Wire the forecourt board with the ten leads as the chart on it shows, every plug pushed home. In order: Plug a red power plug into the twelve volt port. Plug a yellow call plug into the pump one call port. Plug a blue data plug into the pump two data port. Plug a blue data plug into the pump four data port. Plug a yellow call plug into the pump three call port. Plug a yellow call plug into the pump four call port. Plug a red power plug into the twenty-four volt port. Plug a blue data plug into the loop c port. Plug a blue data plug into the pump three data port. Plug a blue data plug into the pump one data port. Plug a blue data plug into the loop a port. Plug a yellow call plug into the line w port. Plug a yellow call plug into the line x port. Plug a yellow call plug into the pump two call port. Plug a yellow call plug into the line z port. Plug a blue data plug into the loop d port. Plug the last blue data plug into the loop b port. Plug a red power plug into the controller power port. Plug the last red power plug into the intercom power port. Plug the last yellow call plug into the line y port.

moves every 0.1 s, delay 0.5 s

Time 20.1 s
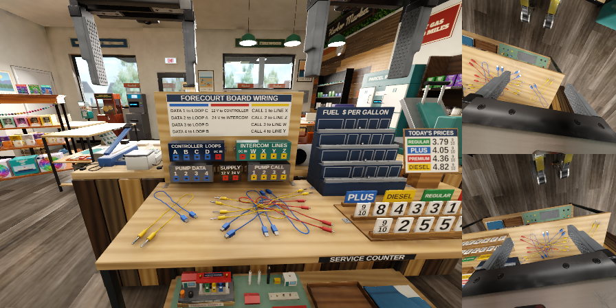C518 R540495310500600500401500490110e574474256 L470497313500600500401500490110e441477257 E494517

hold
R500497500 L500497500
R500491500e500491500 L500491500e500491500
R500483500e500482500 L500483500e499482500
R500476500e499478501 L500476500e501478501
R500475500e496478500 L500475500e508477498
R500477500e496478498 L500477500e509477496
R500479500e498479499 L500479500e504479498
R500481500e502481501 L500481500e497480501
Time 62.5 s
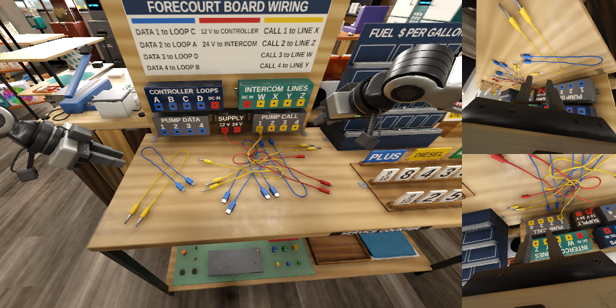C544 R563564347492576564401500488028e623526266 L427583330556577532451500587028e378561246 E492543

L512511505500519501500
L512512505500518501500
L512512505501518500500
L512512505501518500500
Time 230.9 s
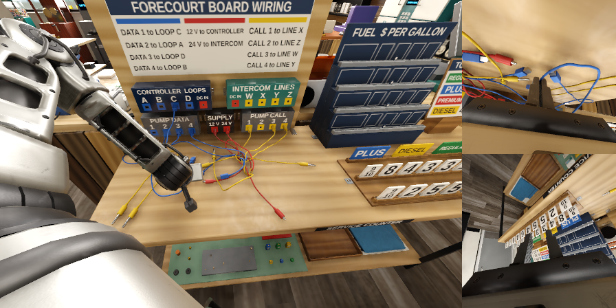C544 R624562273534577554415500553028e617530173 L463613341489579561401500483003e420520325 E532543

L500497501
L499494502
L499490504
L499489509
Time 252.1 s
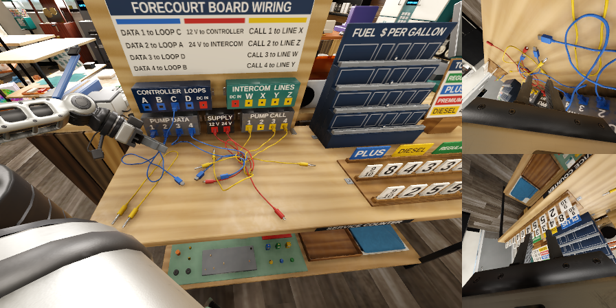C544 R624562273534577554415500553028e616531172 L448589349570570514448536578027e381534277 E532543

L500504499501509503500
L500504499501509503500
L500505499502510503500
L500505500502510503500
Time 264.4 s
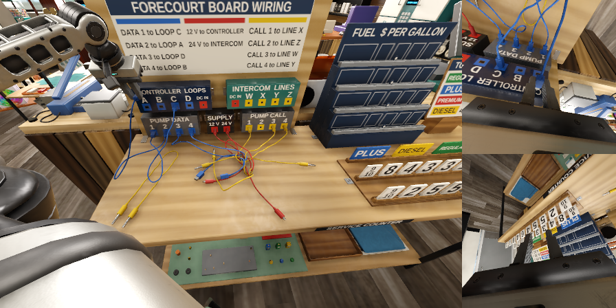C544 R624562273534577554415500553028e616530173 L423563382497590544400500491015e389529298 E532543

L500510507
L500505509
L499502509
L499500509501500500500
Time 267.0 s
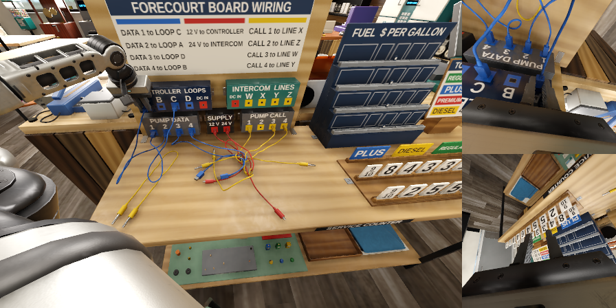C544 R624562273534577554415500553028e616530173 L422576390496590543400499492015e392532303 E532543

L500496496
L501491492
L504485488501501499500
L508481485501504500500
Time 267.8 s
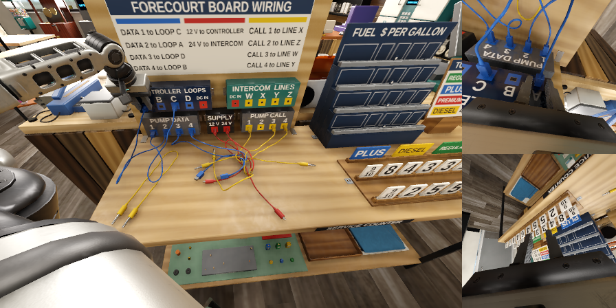C544 R624562273534577554415500553028e616530172 L422575389496590543400499492027e391531301 E532543

L543496483505512499500
L544497483504513499500
L544497483504513499500
L544497483505513499500
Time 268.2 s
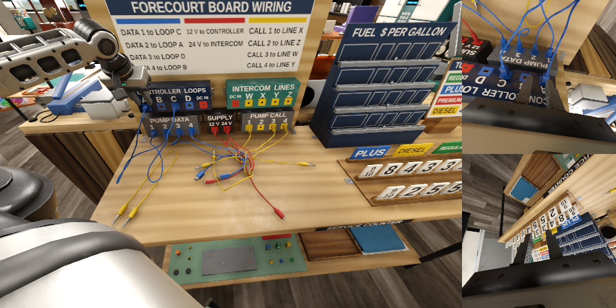C544 R624562273534577554415500553028e616530173 L429567382500588547400500500027e389529297 E532543

L544497482505513498500
L544497482504513498500
L543497483504512498500
L542497484504511498500
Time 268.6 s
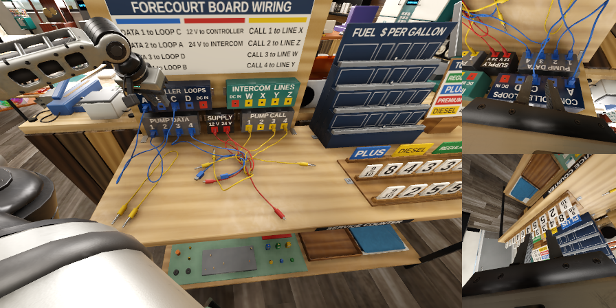C544 R624562273534577554415500553028e616530173 L447564375509585552402499519027e389529298 E532543

L535497486503510498500
L526498489502508498500
Re500501500 L517499493502505499500e505500506
L509499497501503499500e502498503
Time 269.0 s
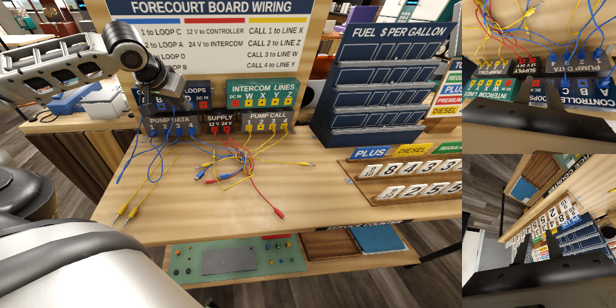C544 R624562273534577554415500553028e616530173 L466563367522581555407499537027e392532303 E532543

hold
hold
hold
L500500500
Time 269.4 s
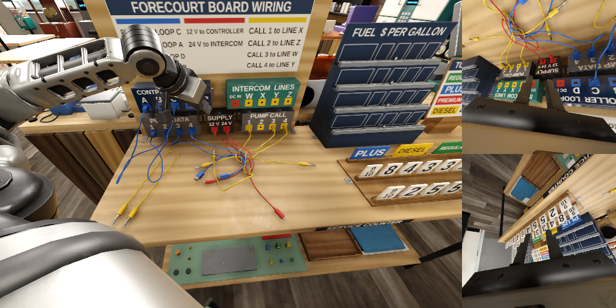C544 R624562273534577554415500553028e616530173 L481562361532577555414500551027e397535309 E532543

hold
B500500502
B500500507
B500500515
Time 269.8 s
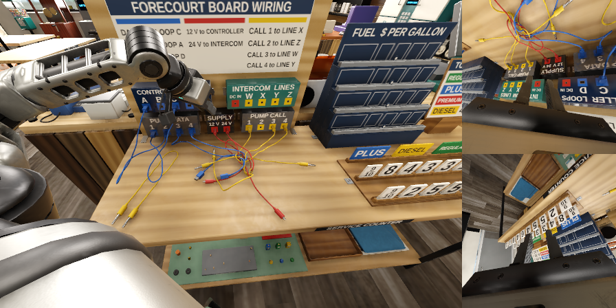C544 R624562273534577554415500553028e617531173 L484561360534576555415500553027e398535309 E532543

B500500524
L499500500 B500500532
R499500501 B500500540
B500500547
L499501500 B500500553
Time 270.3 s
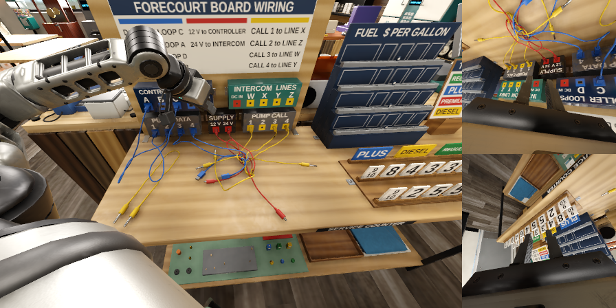C544 R624562273534577554415500553028e616531173 L484561360534576555415500553027e397535309 E532543

B500500559
B500500564
R500500501 B500500569
B500500573
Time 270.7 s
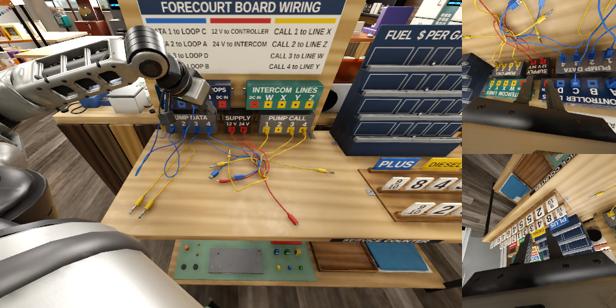C544 R624562273534577554415500553028e617531173 L483561360534576555415500553027e397535309 E532543

L499500500 B500500577
B500500580
B500500581
B500500582
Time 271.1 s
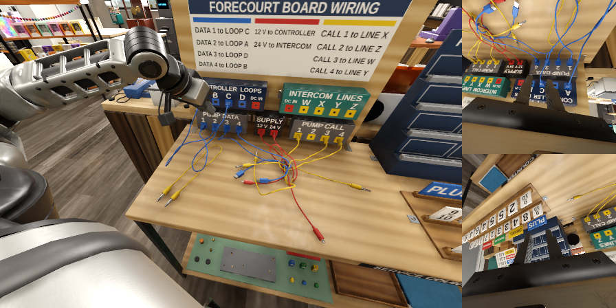C544 R624562273534577554415500553028e615531170 L483562360534576555415500553027e399535312 E532543

B500500582
B500500582
B500500580
B500500577
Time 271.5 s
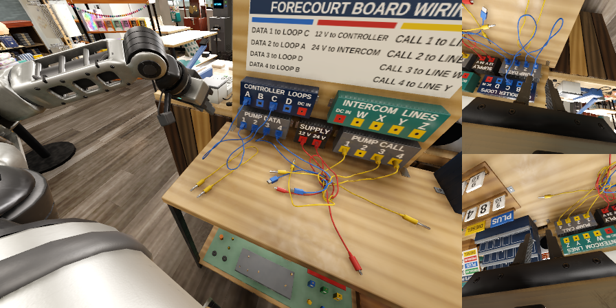C544 R624562273534577554415500553028e615531169 L483562360534576555415500553027e400535312 E532543

B500500574
B500500571
B500500566
B500500560
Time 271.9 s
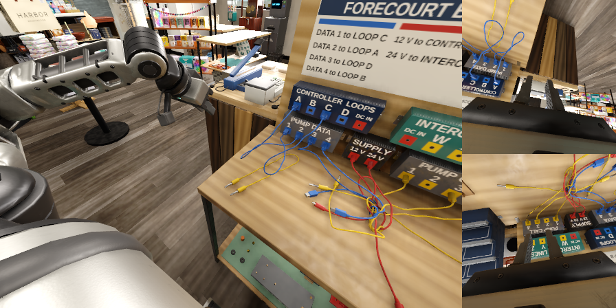C544 R624562273534577554415500553028e615531169 L483562360534576555415500553027e400535312 E532543

L501500500 B500500554
B500500548
R500500499 B500500542
B500500534
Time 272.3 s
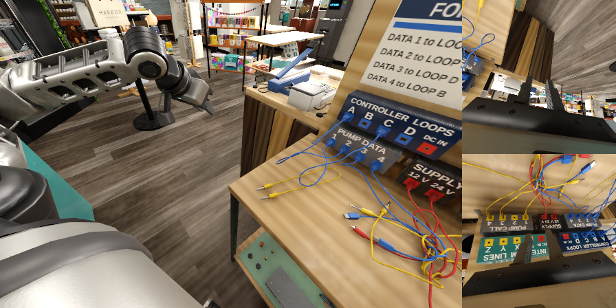C544 R624562273534577554415500553028e616531170 L483562360534576555415500553027e399535311 E532543

B500500526
L501500500 B500500518
R501500499 L502500500 B500500510
hold
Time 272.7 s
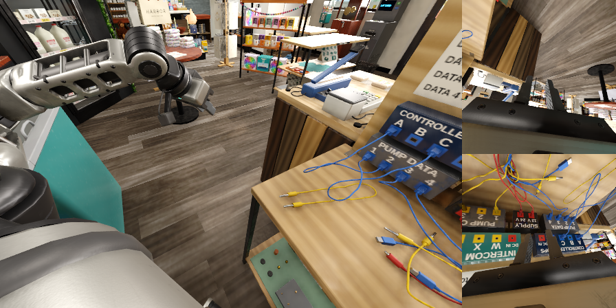C544 R624562273534577554415500553028e617531173 L483562360534576555415500553027e397535309 E532543

hold
hold
hold
E499500
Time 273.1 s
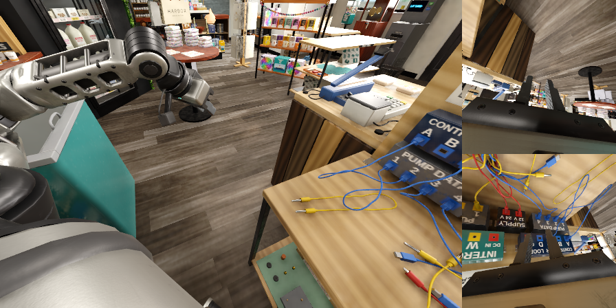C544 R624562273534577554415500553028e617531173 L483562360534576555415500553027e397535309 E532543

E486500
E462500
E429500
E398500
E372500
E356500
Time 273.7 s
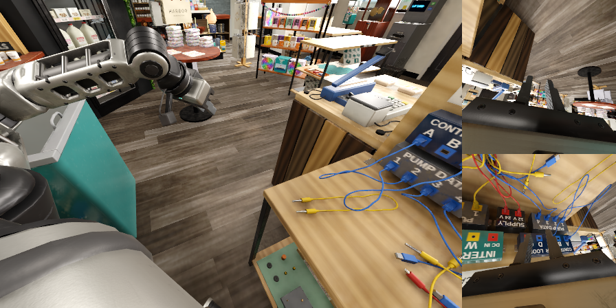C544 R624562273534577554415500553028e617531173 L484562360534576555415500553027e397535309 E532543

E350500
E356500
E373500
E400500
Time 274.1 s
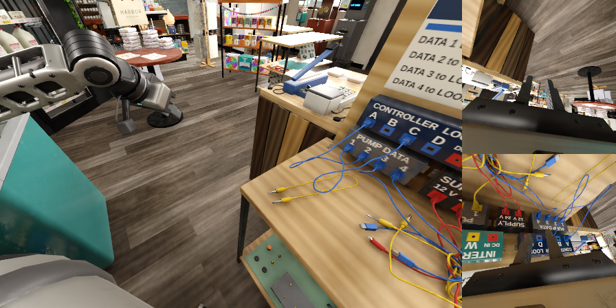C544 R609562302519577561405500530028e627531203 L452562352519576561405500530027e381535282 E517543

E435500
hold
hold
hold
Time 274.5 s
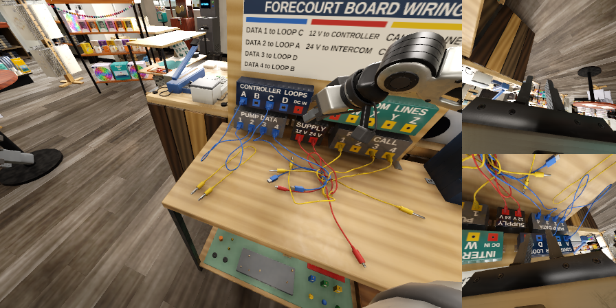C544 R545562353480577561405500468028e617531283 L388562300479576561405500468027e372535202 E481543

hold
hold
hold
hold
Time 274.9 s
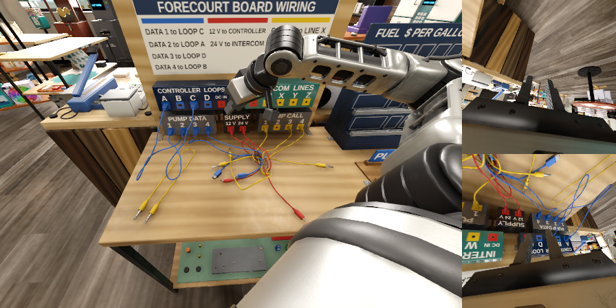C544 R499562361460577550422500437028e591531321 L370562258460576550422500437027e389535160 E461543

hold
R500501500500499500497
R500504500499496499497
R500507501499492499500
R500511501499488499500
R500514501498484498500
R500516501497482497500
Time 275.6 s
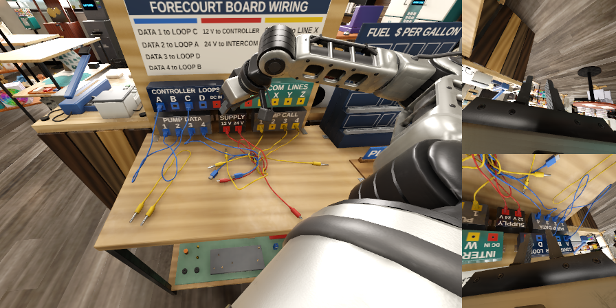C544 R497562361459577549423500436028e590531322 L370562256459576550423500436027e390535158 E460543

R499517501498482497500
R499518501498481497500
R500517502498481496500
R500517502499481496500
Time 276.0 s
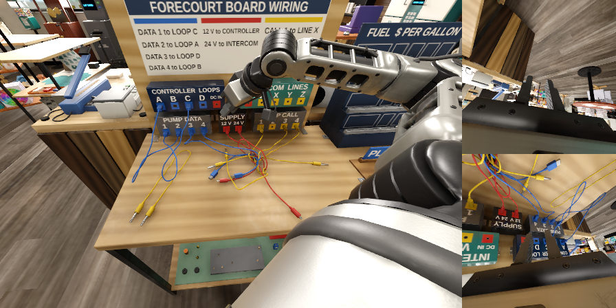C544 R497565361455578544431500428025e591532321 L370562256459576550423500436027e390535158 E460543

R500517501499481497500
R500517501499481497500
R500516501500481496500
R499517501500480496500
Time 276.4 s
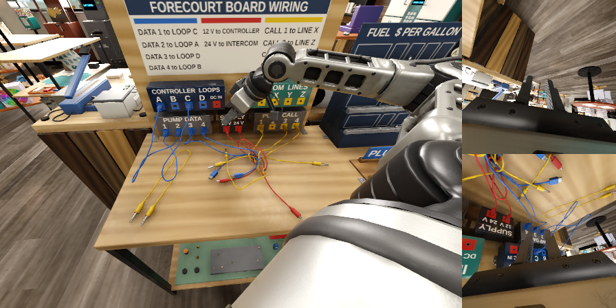C544 R497571361449581530450500414025e592532320 L370562256459576550423500436027e390535158 E460543

R500517501500481496500
R500518501501481496500
R500517501501481496500
R500517501501481496500
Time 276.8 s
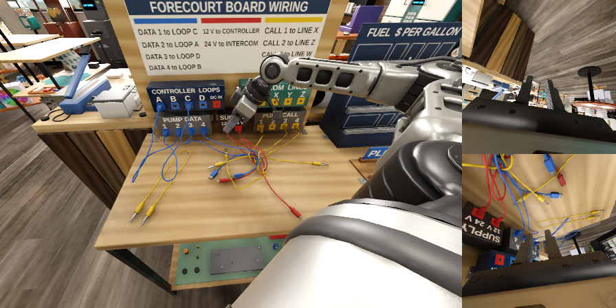C544 R497580362447584510480499402025e589533322 L370562256459576550423500436027e390535158 E460543

R500518502501482497500e485501510
R500522501501484497500e485501509
R499525501501487498500
R498528500501492498500
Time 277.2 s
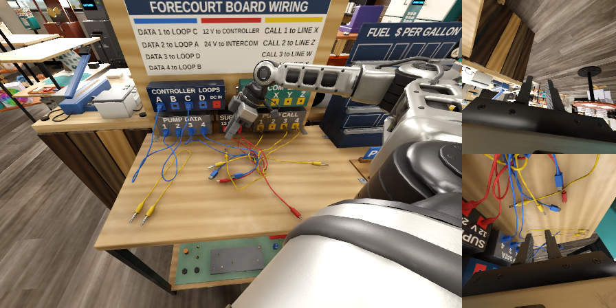C544 R496587363452587496509500400025e584534327 L370562256459576550423500436027e390535158 E460543

R497528499501496499500
R496521498
R495514498
R496507498500500500500
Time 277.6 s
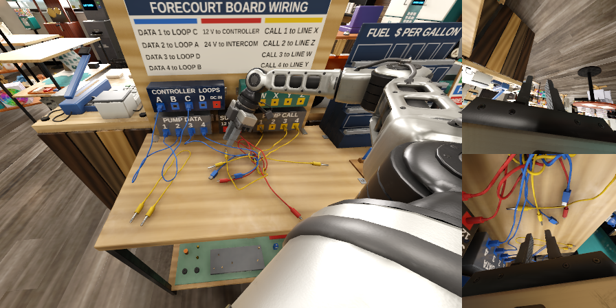C544 R496596363459590485535500406025e578535331 L370562256459576550423500436027e390535158 E460543

hold
hold
hold
hold
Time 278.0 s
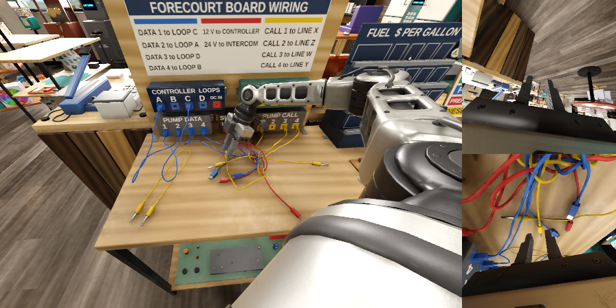C544 R495607363462591482543500410025e573538333 L370562256459576550423500436027e390535158 E460543

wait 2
R499500500
R497501499
R493503497501502499500
R489505495501504498497
R485507493501505497500
R483509492501506496500
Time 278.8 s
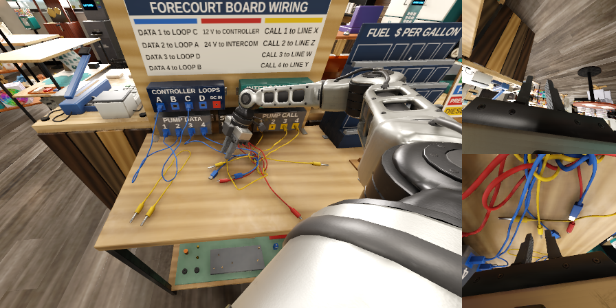C544 R494609362462591482543500410025e573539333 L370562256459576550423500436027e390535158 E460543

R485511493501505497500
R489512495501503498500
R495512498e492500503
R501510500500501499500
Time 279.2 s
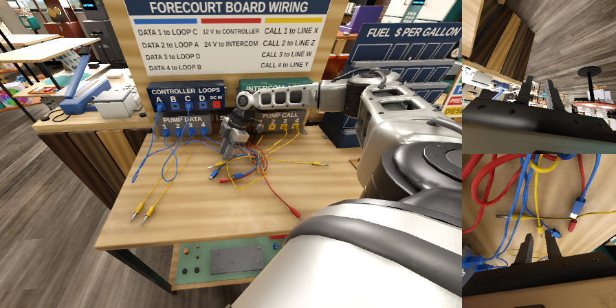C544 R491610361463591484540500408023e571539334 L370562256459576550423500436027e390535158 E460543

R504506502
R507504502
R508501502
R506500502
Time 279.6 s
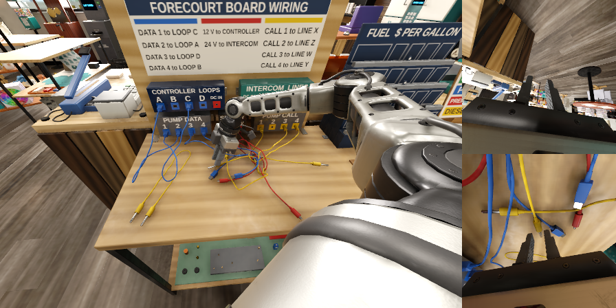C544 R485614358466593488534500406022e566541336 L370562256459576550423500436027e390535158 E460543

R503500501
R502500501
hold
hold
